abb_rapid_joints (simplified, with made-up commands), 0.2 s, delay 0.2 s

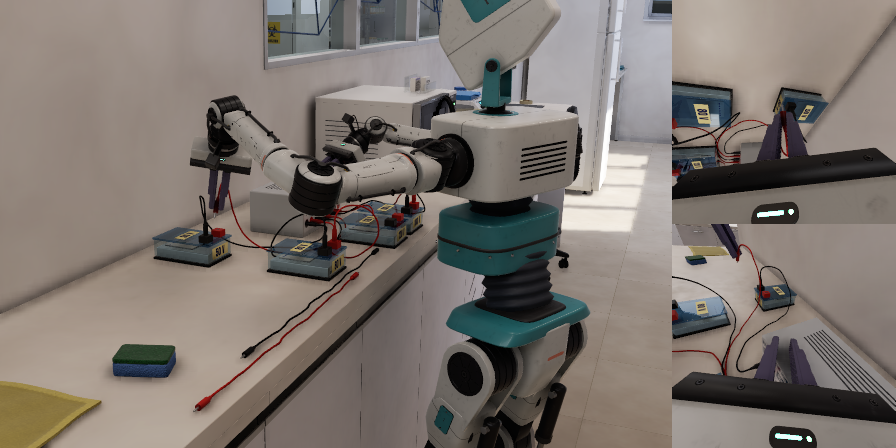R joints 76 15 -69 68 -72 51 -44, 594 122 1055, 14 85 -50, 99 -16 0, 20. L joints 111 95 -90 99 101 -81 145, 448 500 1092, 48 -20 -85, 61 78 17, 10. Torso joints 384. Base. Camera -1060 1480 1538, 72 -64 -27, -66 -75 1
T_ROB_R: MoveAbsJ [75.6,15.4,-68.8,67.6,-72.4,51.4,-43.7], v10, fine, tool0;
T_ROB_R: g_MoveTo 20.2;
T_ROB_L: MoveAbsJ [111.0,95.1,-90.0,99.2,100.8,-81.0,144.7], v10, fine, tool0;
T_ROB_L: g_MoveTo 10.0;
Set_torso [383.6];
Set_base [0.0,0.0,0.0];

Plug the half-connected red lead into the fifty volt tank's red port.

T_ROB_R: MoveAbsJ [75.6,15.4,-68.8,67.5,-72.3,51.4,-43.7], v10, fine, tool0;
T_ROB_L: MoveAbsJ [115.9,97.3,-99.3,105.1,103.6,-62.5,155.2], v200, fine, tool0;
T_ROB_L: g_MoveTo 0.1;
Set_base [0.2,0.1,0.0];
